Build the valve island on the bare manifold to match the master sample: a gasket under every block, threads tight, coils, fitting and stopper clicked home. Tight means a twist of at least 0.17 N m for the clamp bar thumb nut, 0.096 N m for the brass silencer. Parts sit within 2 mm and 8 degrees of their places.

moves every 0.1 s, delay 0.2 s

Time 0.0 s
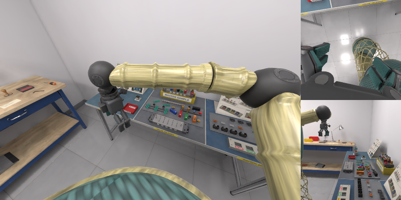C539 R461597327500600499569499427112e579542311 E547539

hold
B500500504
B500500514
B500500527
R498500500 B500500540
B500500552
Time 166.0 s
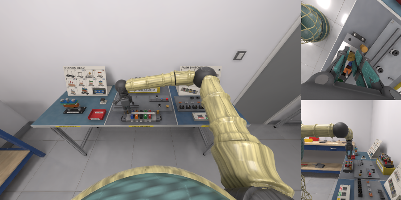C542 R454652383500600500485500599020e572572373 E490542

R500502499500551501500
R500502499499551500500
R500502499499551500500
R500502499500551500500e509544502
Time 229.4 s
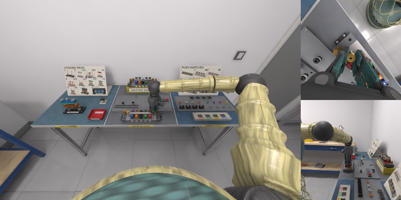C542 R506653383500600500412500452020e620572355 E490542

R500500499499551501500
R500500499499551501500e499503500
R500500499500546501500
R500500499500538500500e500503500
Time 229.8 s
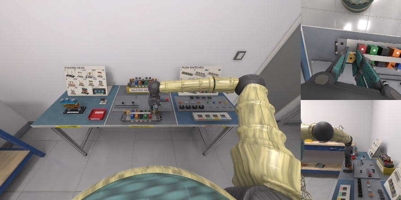C542 R506653383500600500404500527020e620573355 E490542

R500500499500533500500
R500500499500531500500
R500500499500531501500e502502499
R500500499500532501500
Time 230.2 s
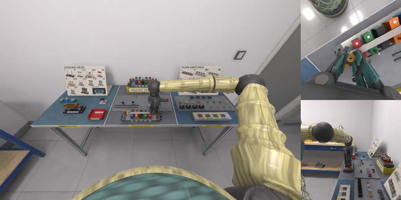C542 R506652383500600500436500576020e620573355 E490542

R500500499500532501500e502503499
R500500499500531500500
R500500499500531500500e500502500
R500500499500531500500
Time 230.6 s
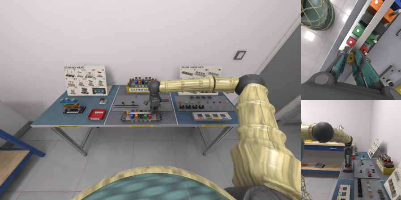C542 R506653383500600500477500597020e621573355 E490542

R500500499500531500500e500500500
R500500499500531500500
R500500499500531501500e502503499
R500500499500532501500
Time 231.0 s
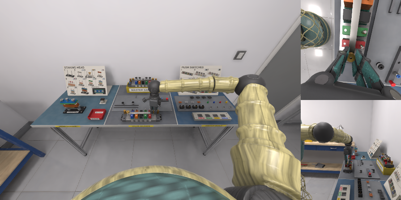C542 R506653383500600500518500598020e620573355 E490542

R500500499500532500500e500501500
R500500499500531500500
R500500499500531500500e500503500
R500500499500531500500
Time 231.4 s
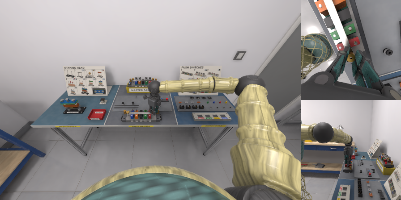C542 R505653383500600500560500580020e621574355 E490542

R500500499500531500500e501501500
R500500499500532500500
R500500499500526500500
R500500499500517501500e501503499
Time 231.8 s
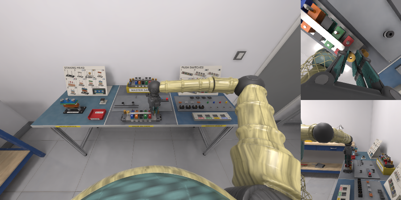C542 R506653383500600500590500544020e621575355 E490542

R500500499500512500500
R500500499500511500500
R500500499500511500500
R500500499500511500500
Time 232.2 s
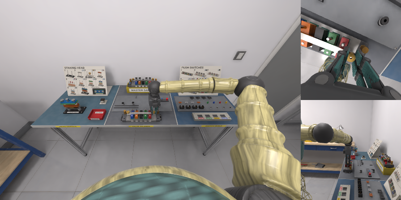C542 R506653383500600500599500512020e621575355 E490542

R500500499500516500500e500503500
R500500499500524500500
R500500499500524501500
R500500499500517501500e501502499
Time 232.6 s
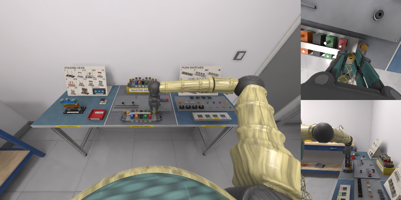C542 R506653383500600500600500495020e621575355 E490542

R500500499500512500500
R500500499500511500500
R500500499500511500500
R500500499499511500500e500503500
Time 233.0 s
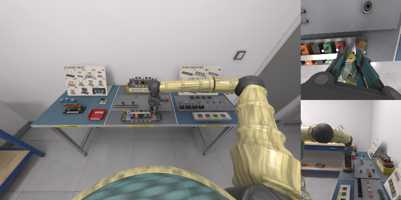C542 R506653383500600500593500464020e621575355 E490542

R500500499499511500500
R500500499500511500500
R500500499500511500500
R500500499500510500500
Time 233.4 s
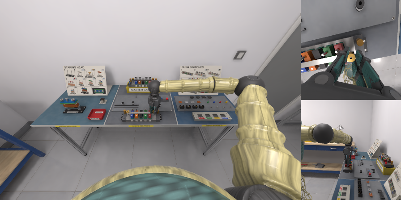C542 R506652383500600500586500450020e621575355 E490542

R500500499500510500500
R500500499500511500500e500503500
R500500499500511500500
R500500499500511500500
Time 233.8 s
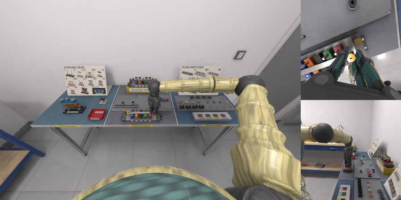C542 R506652383500600500579500439020e621574355 E490542

R500500499500511500500
R500500499500511500500
R500500499500511500500e500504500
R500500499500511500500
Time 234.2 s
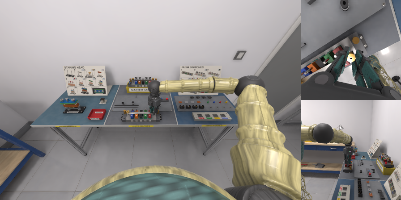C542 R506653383500600500569500427020e621575355 E490542

R500500499500511501500
R500500499500511501500
R500499499500496499500
R500499499500492499500
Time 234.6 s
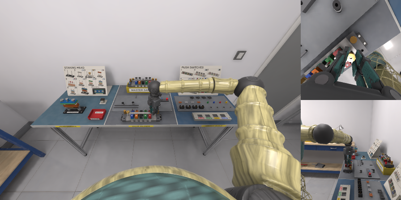C542 R506653383500600500555500416020e621576355 E490542

hold
hold
hold
R500499499500508500500e500503500
R500499499499518501500
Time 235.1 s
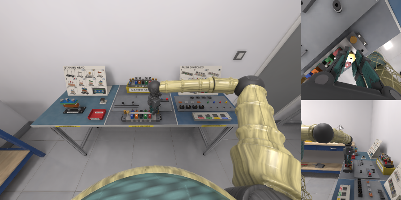C542 R506653383500600500557500418020e621575355 E490542

R500500499499522501500
R500500499500521500500e500502500
R499500499500514500500
hold
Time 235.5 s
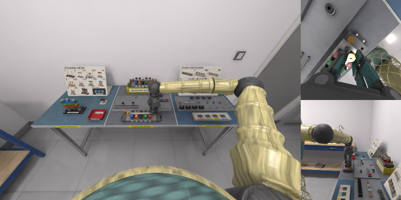C542 R506654383500600500539500408020e621576355 E490542

hold
R500500500500500500500
hold
hold
hold
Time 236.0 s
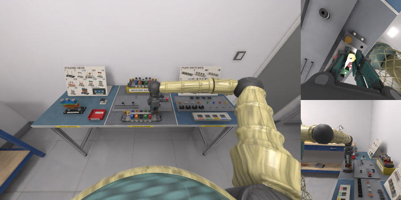C542 R506654383500600500528500404020e621577355 E490542

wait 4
R500500500500500500510
R500500500500500500508
hold
hold
hold
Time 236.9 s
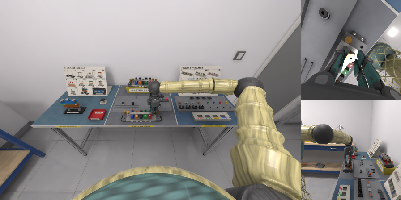C542 R506654383500600500528500404029e621577355 E490542

R499493499
R499482499
R493478499500491500500e496490502
R483483499500476500500e488494507
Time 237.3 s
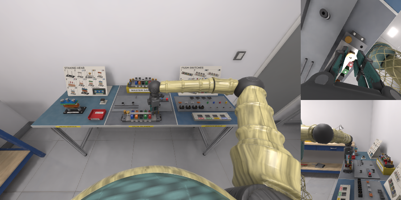C542 R506652383500600500528500404028e621576355 E490542

R475490500500464499500e480495512
R471496500500458499500e475498514
R469499499500455499500e472500515
R470500498500455500500e474501513
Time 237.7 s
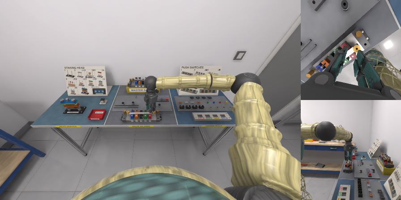C542 R499645383500600500557500418028e616572358 E490542

R470499499500455500500e474498512
R470501498500454500500e472502512
R469499500501455500500e473500511
R470500499501455500500e473501510
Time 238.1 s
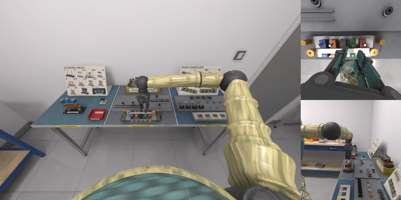C542 R487645382500600499596500471028e604572364 E490542

R470500499500455500500e471503510
R470499500500455500500e473499509
R470501499500454500500e472500508
R470501498500454500500e472503508
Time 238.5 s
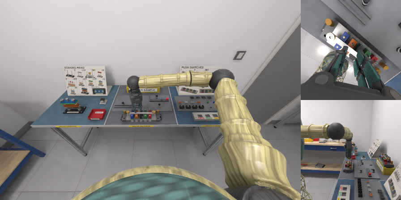C542 R474645382500600500593500538028e592573368 E490542

R471499499501456500500e472503507
R473500499501459500500e474501505
R478505499500466500500e479503504
R484505500500476500500e484504503
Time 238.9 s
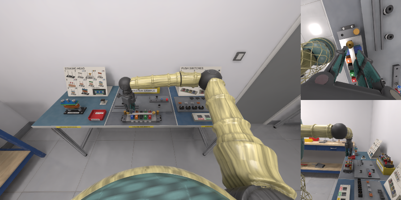C542 R459646382500600500541500591028e580574372 E490542

R491505500501487500500
R497504499501495500500
R500500500
hold
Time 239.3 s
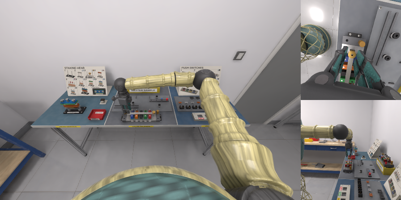C542 R453648382501600500511500599028e572575373 E490542

hold
hold
R500506501
R501511503499501501500
R500512502
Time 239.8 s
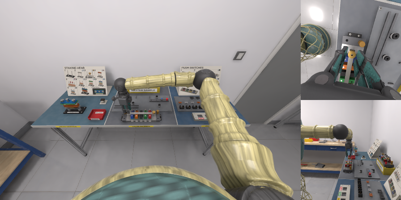C542 R454648382500600500511500599028e572575373 E490542

R500509501500500500500
R500505500
hold
hold
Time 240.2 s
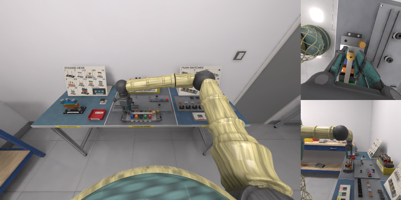C542 R454652382500600499512501599028e572577373 E490542

R500500500500500500485
Re501505500
hold
hold
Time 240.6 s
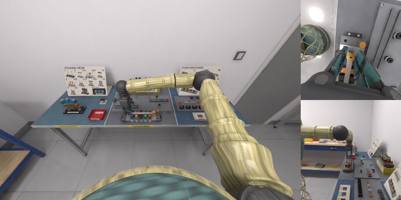C542 R454653383500600500512500599028e572577373 E490542

hold
hold
R499500500500513500500
R499500500500526500500e500498500
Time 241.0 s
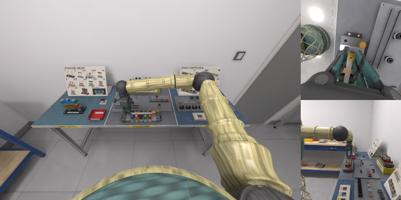C542 R454653383500600500512500599022e573579373 E490542

R500500500500531500500e500501500
R500500500500531500500
R500500500500531500500e501502500
R499500500500530500500
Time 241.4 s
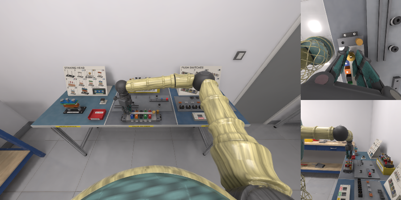C542 R454653383500600500545500589022e573578373 E490542

R499500500500524500500
R500500500500493500500e500501500
hold
hold
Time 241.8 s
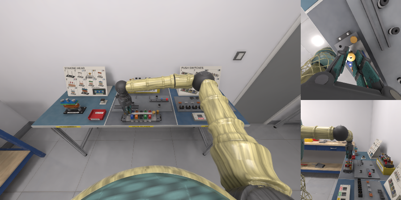C542 R454653383500600500572500569021e572578373 E490542

hold
hold
R500500500500508500500
R500500500501518500500e500499500
R500500500501523500500
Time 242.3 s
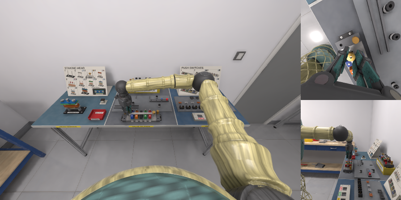C542 R454653383500600500563500577021e572579373 E490542

R500500500500522500500e501503501
R500500500500514500500
hold
hold
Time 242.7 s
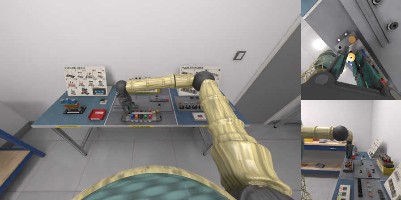C542 R454653383500600500582500557021e572579373 E490542

R500500500500502500510
R500500500500502500507
hold
hold
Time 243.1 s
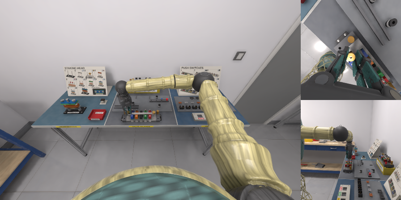C542 R454653383500600500584500555022e572579373 E490542

R500498500
R500488500
R503479503500501500500
R517482517500505500500e516491497
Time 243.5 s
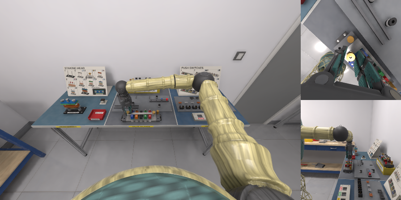C542 R454653383500600500585500553031e573579373 E490542

R531491532500508500505e526499495
R539497542500510501500e533502493
R541499545500511501500e530501493
R541499544500511500500e526499493
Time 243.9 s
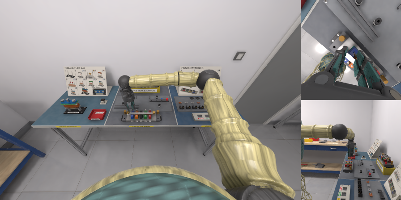C542 R461646390500600500588500548030e579575372 E490542

R541500543500510499500e524501493
R542501543500510499500e522502493
R542499545501511500500e520498493
R541502543501511500500e517501494
